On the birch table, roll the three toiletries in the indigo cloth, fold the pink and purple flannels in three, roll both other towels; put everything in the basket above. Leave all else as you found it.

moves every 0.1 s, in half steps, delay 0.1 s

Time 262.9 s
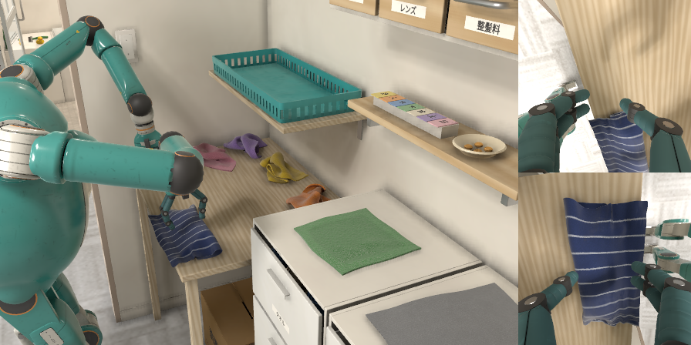C526 R446699590506600503408506462078t500452646i512547647m488547647e457628516 L415690651509600503599490507043t500531646i512470647m488470647e366583686

R511502529498500503500t500495500i500505500m500505500 L508490532499512506500
R511506529498500503500 L507490533498514508500
R510512526500500504500t500496500i500505500m500505500 L508490532499516506500
R509514525500500504500i500503500m500503500 L508492532499516506500
R509512521498500503500t500496500i500504500m500504500 L504494525498516508500
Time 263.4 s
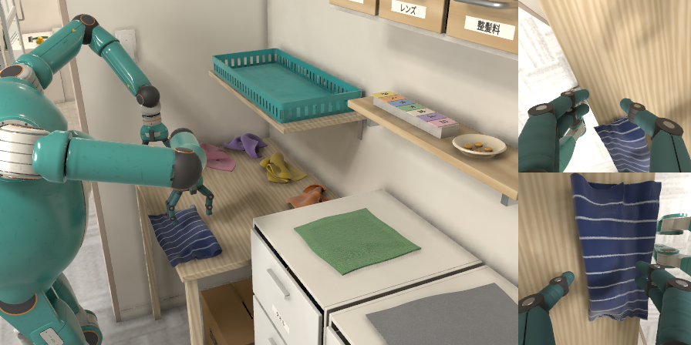C526 R448701597502600501408502462089t500447646i512552647m488552647e456629522 L417687659504600501600496495044t500531646i512470647m488470647e363582687

R506508515498500503500i500503500 L505496516498514508500
R503504506 L502498508498508503500
hold
hold
hold
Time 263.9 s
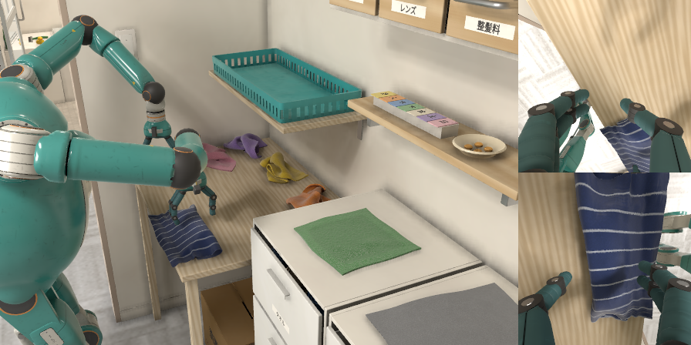C526 R449702599500600500408500462095t500444646i512556647m488555647e455630526 L417687663500600500599500487044t500531646i512470647m488470647e363583688

R500506500
R500514500i500499500
R497524501
R497530501t500501500i500501500
R499532502i500499500m500499500
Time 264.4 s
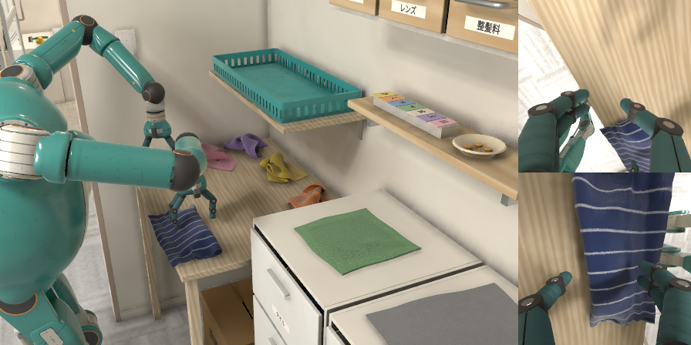C526 R449707599500600500408500462094t500444646i512555647m488555647e454633526 L417687662500600500599500487044t500531646i512470647m488470647e363583688

R499532502i500501500m500501500
R497526501t500504500i500497500m500498500
R498516499t500501500i500499500m500499500
R500508500501500498500t500503500i500497500m500497500
Rt500498500i500501500m500501500
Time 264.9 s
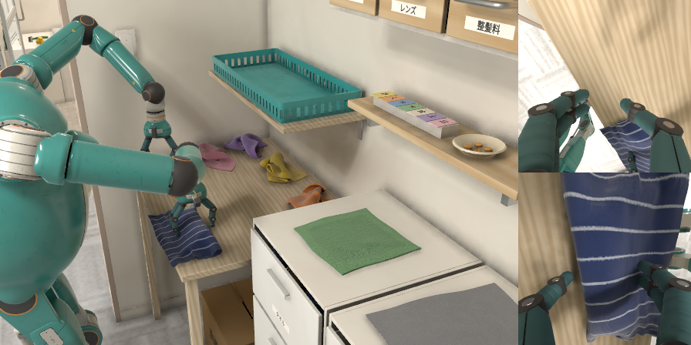C526 R449713600500600500407500462091t500446646i512554647m488554647e453636527 L417687662500600500599500487044t500531646i512470647m488470647e363583688

Rt500499500i500500499m500500499
Rt500502500i500497500m500497500
Rt500504500i500495500m500496500
Ri500494500m500495500
Rt500503500i500495500m500495500
Ri500495500m500495500
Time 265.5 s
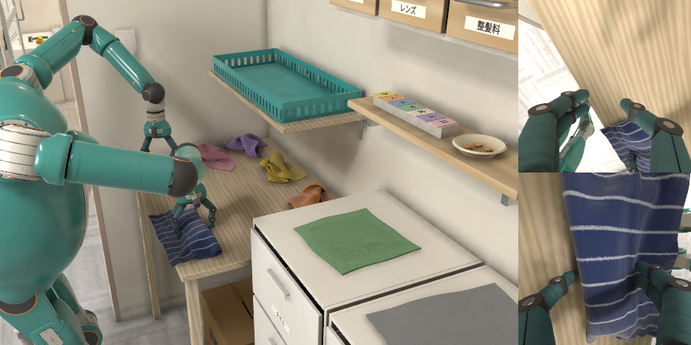C526 R449713600501600500407501462083t500449646i512549646m488549647e453636527 L417687662500600500599500487044t500531646i512470647m488470647e363583688

Rt500502500i500495500m500495500
Rt500502500i500495500m500495500
Rt500503500i500495500m500495500
Rt500504500i500495500m500495500
Ri500495500m500495500
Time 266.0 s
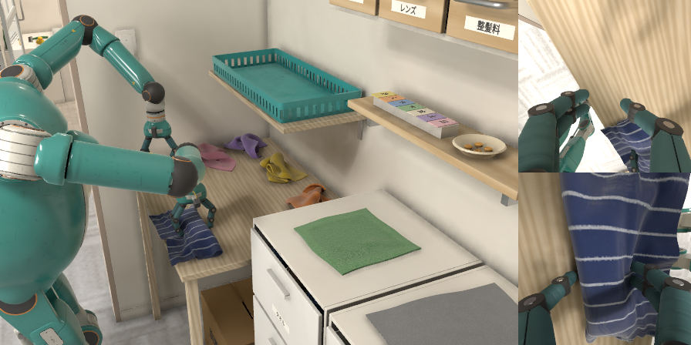C526 R449713600501600500407501462073t500452646i512542647m488543647e453636527 L417687662500600500599500487044t500531646i512470647m488470647e363583688

Rt500503500i500495500m500495500
Rt500503500i500495500m500495500
Rt500503500i500495500m500495500
Rt500504500i500495500m500495500
Rt500505500i500495500m500495500
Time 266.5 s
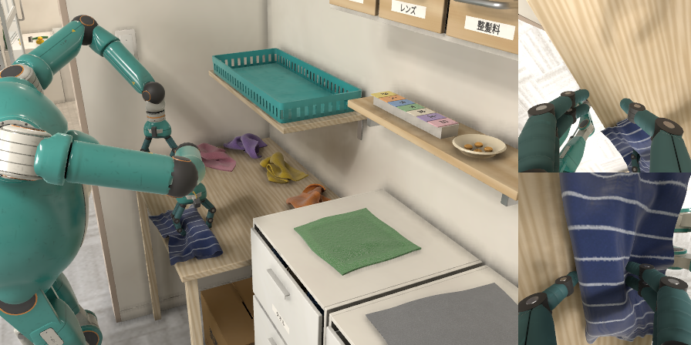C526 R449713600501600500407501462062t500457646i512536647m488536647e453636527 L417687662500600500599500487044t500531646i512470647m488470647e363583688

Ri500495500m500495500
Rt500505500i500495500m500495500
Rt500505500i500495500m500495500
Rt500505500i500495500m500495500
Rt500505500i500495500m500495500
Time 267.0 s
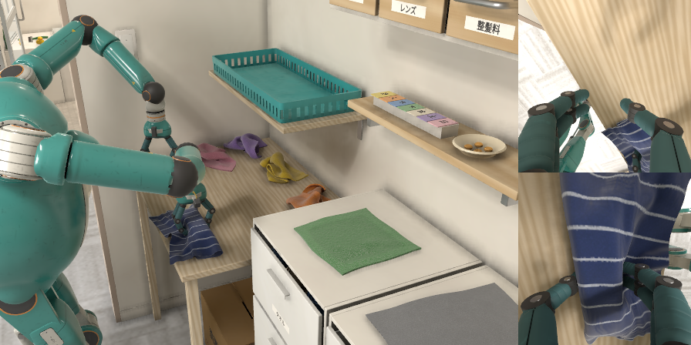C526 R449713600501600500407501462049t500463646i512529647m488530647e453636527 L417687662500600500599500487044t500531646i512470647m488470647e363583688

Rt500505500i500495500m500495500
Rt500506500i500495500m500495500
Ri500494500m500494500
Rt500501499
Ri500498499m500494499
Rm500493499
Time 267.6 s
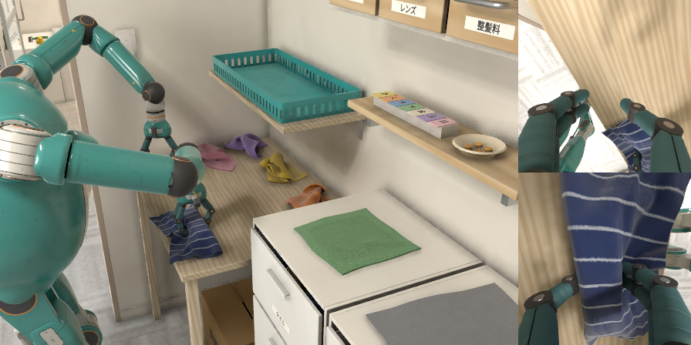C526 R449713600500600500407500462046t500463646i512527648m488527647e453636527 L417687662500600500599500487044t500531646i512470647m488470647e363583688

Rt500501499m500493499
Rt500501500
Rt500503500i500498500m500497499
Rt500508499i500495499m500495498
Rt500513498i500492498m500492497
